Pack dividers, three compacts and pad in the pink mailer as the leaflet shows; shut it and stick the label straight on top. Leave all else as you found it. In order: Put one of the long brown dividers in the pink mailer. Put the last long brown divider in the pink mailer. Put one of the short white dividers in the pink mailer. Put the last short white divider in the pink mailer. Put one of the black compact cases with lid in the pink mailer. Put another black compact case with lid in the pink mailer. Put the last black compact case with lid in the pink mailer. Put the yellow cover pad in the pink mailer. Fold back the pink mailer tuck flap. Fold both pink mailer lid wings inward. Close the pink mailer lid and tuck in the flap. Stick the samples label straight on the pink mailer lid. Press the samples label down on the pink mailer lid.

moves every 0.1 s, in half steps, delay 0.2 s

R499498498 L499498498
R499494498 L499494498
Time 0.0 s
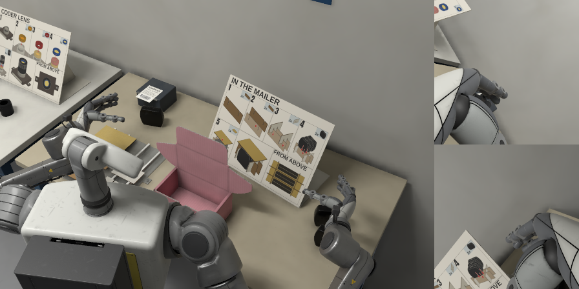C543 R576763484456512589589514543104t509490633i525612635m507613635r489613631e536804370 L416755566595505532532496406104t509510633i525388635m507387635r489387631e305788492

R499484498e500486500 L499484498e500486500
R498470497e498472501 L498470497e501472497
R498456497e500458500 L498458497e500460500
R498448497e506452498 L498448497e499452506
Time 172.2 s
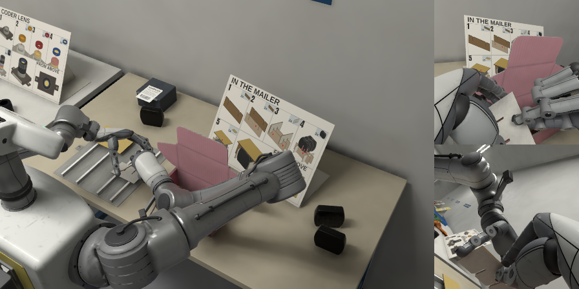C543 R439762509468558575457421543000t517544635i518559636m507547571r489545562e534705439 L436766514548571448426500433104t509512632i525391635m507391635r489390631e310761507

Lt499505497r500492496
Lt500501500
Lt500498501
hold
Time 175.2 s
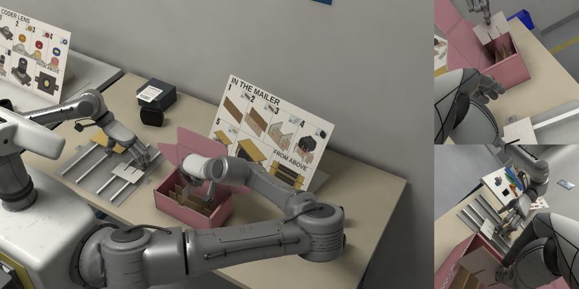C543 R482772497497594534418479553000t517544634i518558636m507548568r489546561e551704401 L421794541501600491410505543104t508518628i525379630m507379631r489379627e319746523

R505500497
L499498498
L499498498
hold
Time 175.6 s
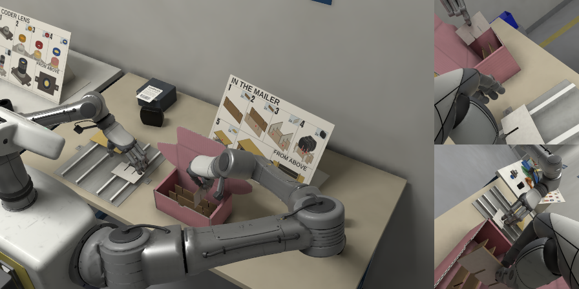C543 R488773495504596528415489551000t517544634i518558636m507548568r489546561e550701401 L420797543502600498415503553104t508518628i525379630m507379631r489379627e320747523

hold
R499500498
R497500499
hold
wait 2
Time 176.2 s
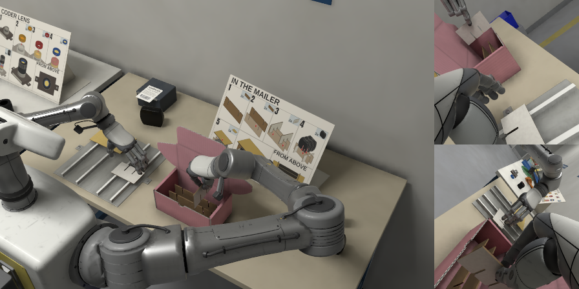C543 R488773495504596528415489551000t517544634i518558636m507548568r489546561e550701401 L420797543502600498415503553104t508518628i525379630m507379631r489379627e320747523

R505508504502504499500
R511520510502508499500
R507530507
R503538501
R499540498
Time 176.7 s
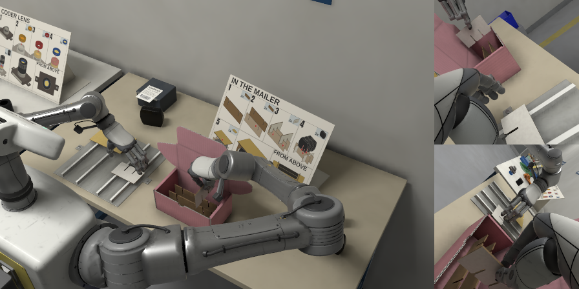C543 R489776497506596528416489554000t517544634i518558636m507548568r489546561e550702402 L420797543502600498415503553104t508518628i525379630m507379631r489379627e320747523

R499538498
R499530498
R498524497
R499526498
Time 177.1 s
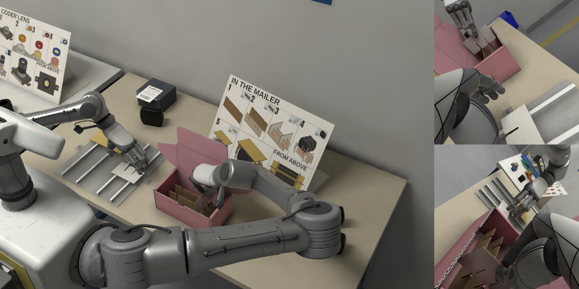C543 R490784497506596528416489554000t517544634i518558636m507548568r489546561e550707403 L420797543502600498415503553104t508518628i525379630m507379631r489379627e320747523

R499532498
R501530497
R498522497
R498516497
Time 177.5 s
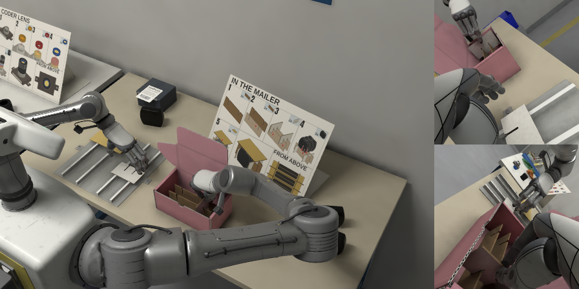C543 R490790497506596528416489554000t517544634i518558636m507548568r489546561e549711404 L420797543502600498415503553104t508518628i525379630m507379631r489379627e320747523

R499514498
R499508498
hold
hold
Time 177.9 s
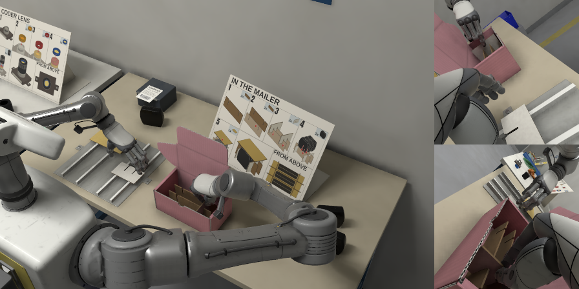C543 R489794497506596528416489554000t517544634i518558636m507548568r489546561e549714404 L420797543502600498415503553104t508518628i525379630m507379631r489379627e320747523

hold
hold
R499508498
R499518498
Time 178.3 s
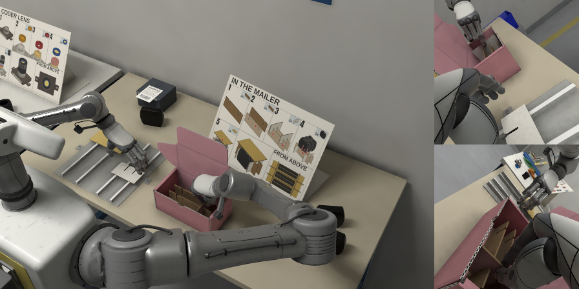C543 R489794497506596528416489554000t517544634i518558636m507548568r489546561e549715404 L420797543502600498415503553104t508518628i525379630m507379631r489379627e320747523

R499524498
R499522498
R499514498
hold
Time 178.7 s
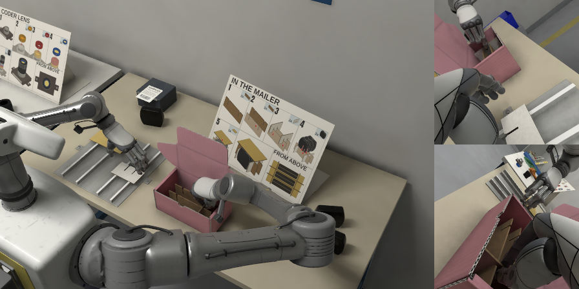C543 R490798497506596528416489554000t517544634i518558636m507548568r489546561e549717404 L420797543502600498415503553104t508518628i525379630m507379631r489379627e320747523

Ri502488495m500500499r500501499
R500504496500502500500
hold
hold
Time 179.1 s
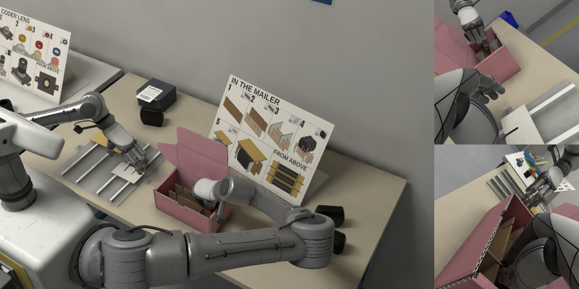C543 R489799497506596529416489554000t517544634i518558635m507549568r489546560e548718404 L420797543502600498415503553104t508518628i525379630m507379631r489379627e320747523

Rt501507498i501491497
Rt500502499i500497499
R499502498t500499500i500501500
hold
Ri500501500
Rt500499500i500501500
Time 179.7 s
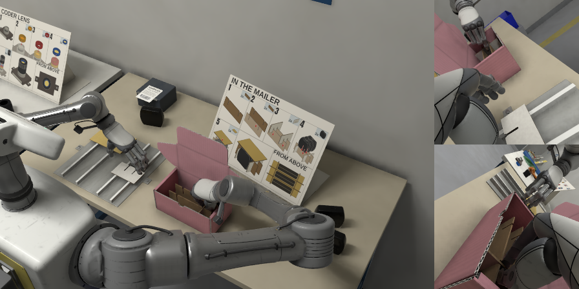C543 R490799497506596528417489554000t517542634i518559635m507548568r489547560e548718404 L420797543502600498415503553104t508518628i525379630m507379631r489379627e320747523

hold
Rt500499500i500501500
hold
Rt500499500m500500502r500499502
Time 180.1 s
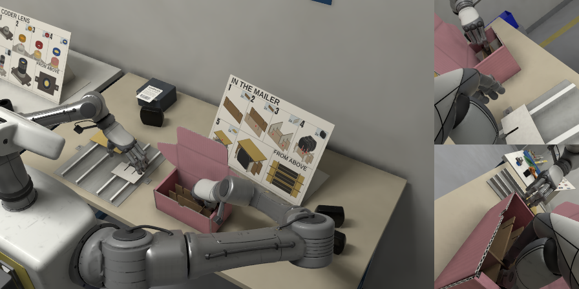C543 R490800497506596528417489554000t517541634i518561635m507548568r489547560e548718405 L420797543502600498415503553104t508518628i525379630m507379631r489379627e320747523

Rr500498505
Rt500498500m500499507r500499506
Rm500499504r500499506
Rt500498500i500502500m500499507r500499506
R499494498t499497500i499504500m500500506
R499490498r500499503
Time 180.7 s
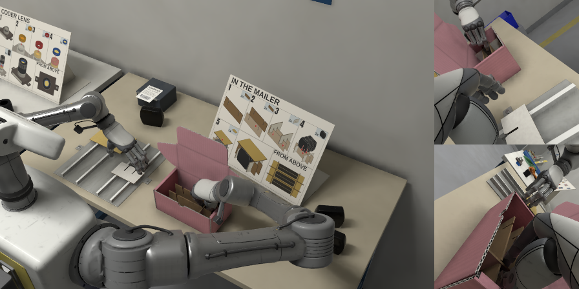C543 R490800497506596528417489554000t517539634i518561635m507547573r489545566e548718405 L420797543502600498415503553104t508518628i525379630m507379631r489379627e320747523

R498488497
R498486497t500499500m500500501
R499480498
R499470498
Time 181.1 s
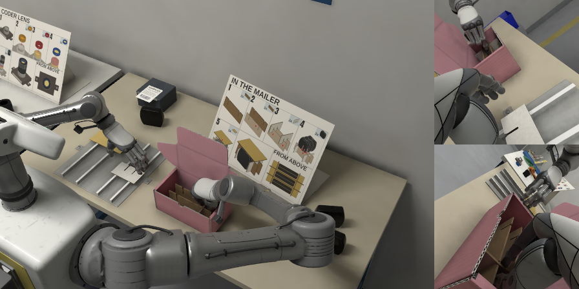C543 R490798497506596528417489555003t516537634i517565635m507547579r489543571e548717404 L420797543502600498415503553104t508518628i525379630m507379631r489379627e320747523

R498452497
R492436495501500502500
R466426495511504510500
R440428496519510519500
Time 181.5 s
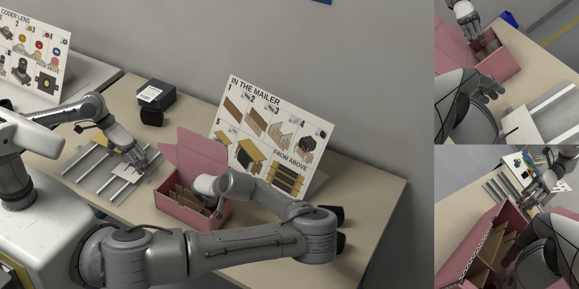C543 R490792497506596529417489554004t516536634i517565635m507547580r489543571e549713404 L420797543502600498415503553104t508518628i525379630m507379631r489379627e320747523

R430442498522512524500
R429456500522510524500
R432464501523510521500
R423460502527512523500
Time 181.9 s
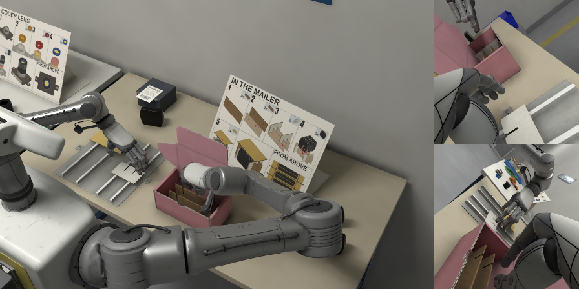C543 R479778497498592539422474557004t516536634i517565635m507547580r489543571e550705403 L420797543502600498415503553104t508518628i525379630m507379631r489379627e320747523

R410450503533516526500e475486566
R396448500538518530500e482548557
R395444499543520530500e477578564
R406450501541518526500e470592564
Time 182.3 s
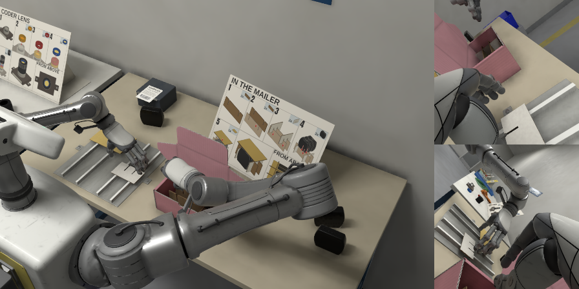C543 R463769499487582556434450556004t516536634i517565635m507547580r489543571e546692416 L420797543502600498415503553104t508518628i525379630m507379631r489379627e320747523

R423460502533514522500e469584555
R446474501523508514500e476564537
R473488498512504507500
hold
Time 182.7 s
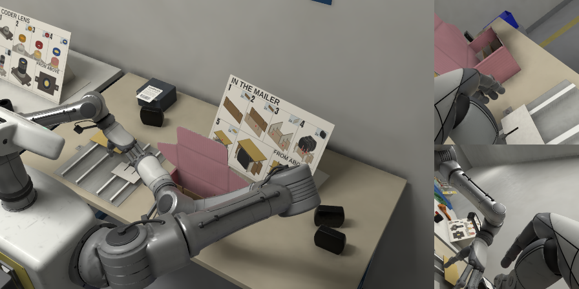C543 R444758501482562577451427547004t516536634i517565635m507547580r489543571e540706429 L420797543502600498415503553104t508518628i525379630m507379631r489379627e320746523

hold
hold
R501498497
hold
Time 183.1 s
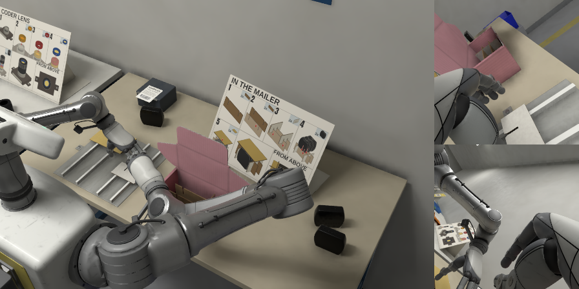C543 R441757501482557580454423545004t516536634i517565635m507547580r489543571e538711431 L420797543502600498415503553104t508518628i525379630m507379631r489379627e320746523

hold
hold
L501516497502502499500
R501498497 L502536496
L501542494
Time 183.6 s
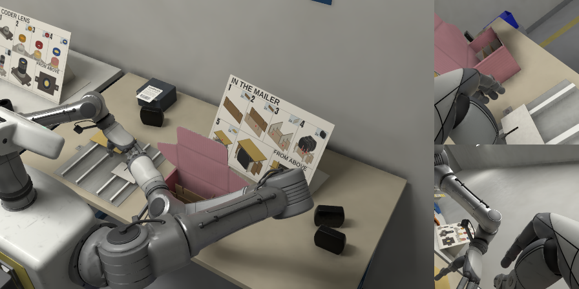C543 R441757501482557580454423545004t516536634i517565635m507547580r489543571e538711431 L420797543502600499415503553104t508518628i525379630m507379631r489379627e320746523

L501536497
L501532497
L500528496
L500516496
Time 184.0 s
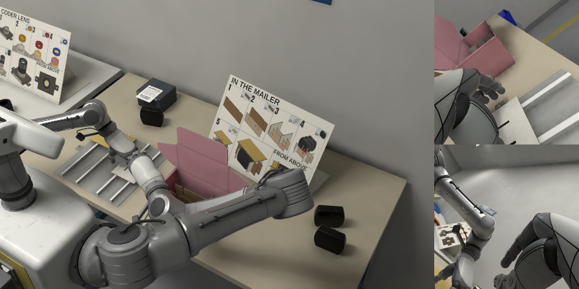C543 R441757501482557580454423545004t516536634i517565635m507547580r489543571e539711431 L420806543503600499416503554104t508518628i525379630m507379631r489379627e321750521

hold
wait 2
Lt500498502i500503502m499504502r500503502
Lt500496503i500505503m499506503r500505503
Li500505503r500505503
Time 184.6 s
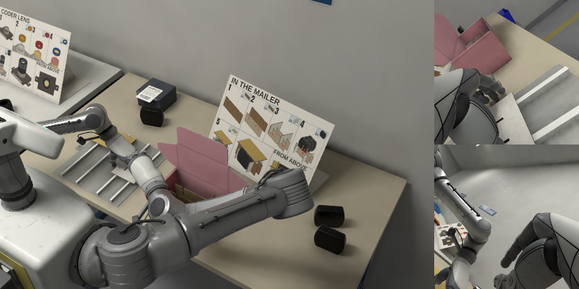C543 R441757501482557580454423544004t516536634i517565635m507547580r489543571e539711431 L420809542503600499416503554104t508518628i525379630m507379631r489379627e321752520

Lt501495502i500506503m500505502r500505503
Lt501495502i500505502m500505501r500505502
Li500505502m500504501r500506501
Lt500498501m500503500r500505500
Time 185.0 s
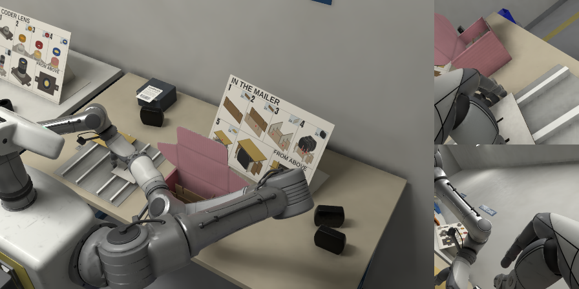C543 R441757501482557580454423544004t516536634i517565635m507547580r489543571e539711431 L420809542503600499416503554104t509512632i525386634m506387635r489386631e321752520

Lt500498501i500503500m500505500r500504500
Lt500502499i500506500m500506500r500505500
Li499500500m500506500r500499500
Lt500495502i500500501m500501501r500501500
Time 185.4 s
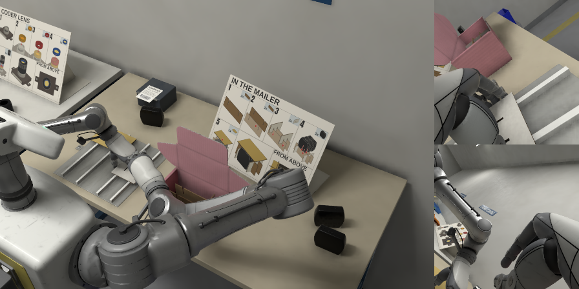C543 R441757501482557580454423544004t516536634i517565635m507547580r489543571e539711431 L420809542503600499416503554103t509511633i525391635m506392635r489392631e321752520

Lt500488503i500503501r500501500
Lt500488503i500505501r500501500
Lt500489503i500506501m500505500r500501500
Lt500490503r500502501
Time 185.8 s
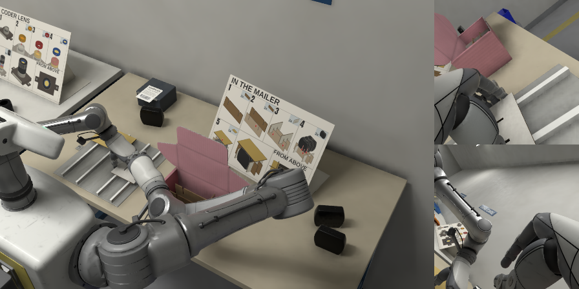C543 R441757501482557580454423544004t516536634i517565635m507547580r489543571e539711431 L420809542503600499416503554102t509510633i525392636m506392636r489392631e321752520

Lt500490503
Lt500489503m500504500
L499494498t500489503r500501500
L499486498t500489503
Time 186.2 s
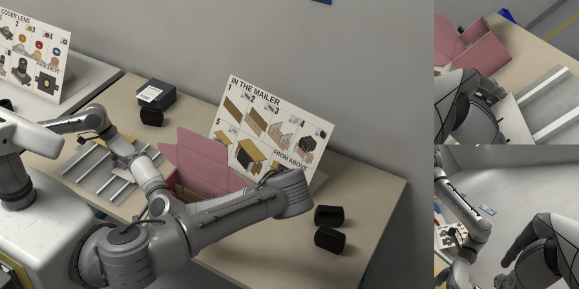C543 R441757501482557580454423544004t516536634i517565635m507547580r489543571e539711431 L420809542503600499416503554102t509511633i525392636m506393635r489392632e321752520

L499476498t500490503
L501466497t500490503
L501470497500502500500t500490503
L501482497t500490503
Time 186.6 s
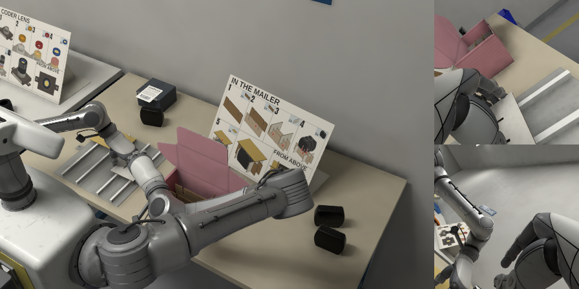C543 R441757501482557580454423545004t516536634i517565635m507547580r489543571e539711431 L420806543503600499416503553101t509510633i525392636m506393635r489392631e321751521

hold
hold
hold
Rt499496500i499503500 L503478493497496502500
Rt499495500i499505500 L505458490494490502500
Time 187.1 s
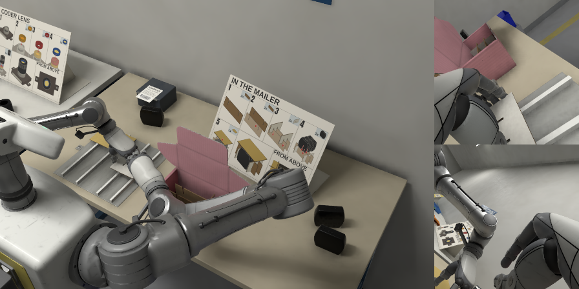C543 R441757501482557580454423545004t516536634i517565635m507547580r489543571e539711431 L420803543503600499416503554101t509510633i525392636m506393635r489392631e321749522

L509454485489480502500
Ri500502500 L512464478484472505500
L515470476480470506500
L515472476480468506500
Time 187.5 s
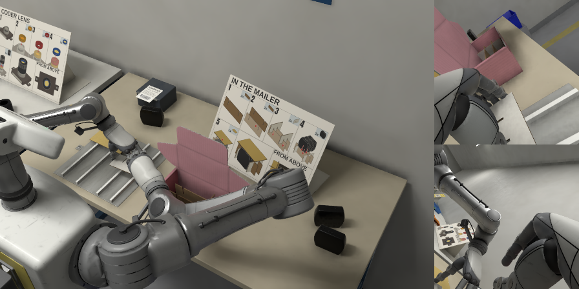C543 R441757501482557580454423544010t515532634i516569635m507547580r489543571e539711431 L421797541502600495412504547101t509510633i525392636m506393635r489392631e320747522

R501498497 L514472474482468505500
L513472475482468505500
L513470475481468503500
L513472475481468503500
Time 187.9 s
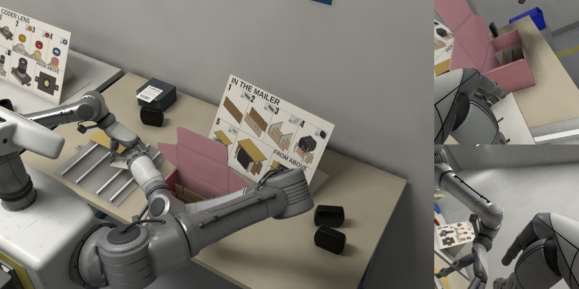C543 R441757501482557580454423545011t515531634i517569635m507547580r489543571e539711431 L424791536500598481403505526101t509510633i525392636m506393635r489392631e319747522

L513472475479470501500
L513472475481470500500
L513472475481468500500
L512472474480468499500
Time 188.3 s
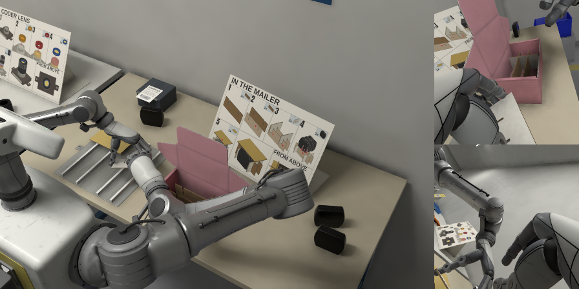C543 R441757501482557580454423544011t515531634i517569635m507547580r489543571e539711431 L427785530504595468400505502101t509510633i525392636m506393635r489392631e317747521

L511472472481468496500
L512472474482468495500
L510472475482470495500
L512474474480470494500
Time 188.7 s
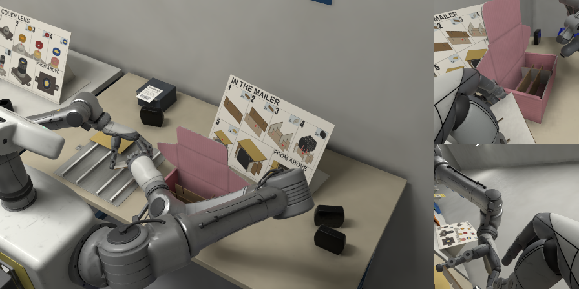C543 R441757501482557580454423544011t515531634i517569635m507547580r489543571e539711431 L430779525514589457402504478101t509510633i525392636m506393635r489392631e314749518

L511474472481468493500
L511474472481468493500
L511474472481470493500
L511474472483470492500
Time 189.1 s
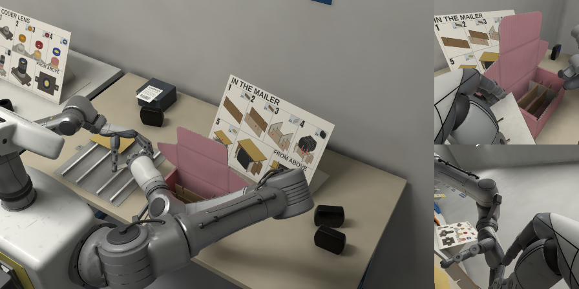C543 R441757501482557580454423544011t515531634i517569635m507547580r489543571e539711431 L432773520528582450410504456101t509510633i525392636m506393635r489392631e311753514

L508476476486472493500t500490503i499506501m501503500r500502500
L508480479487476494500
L506488487491486496500
hold
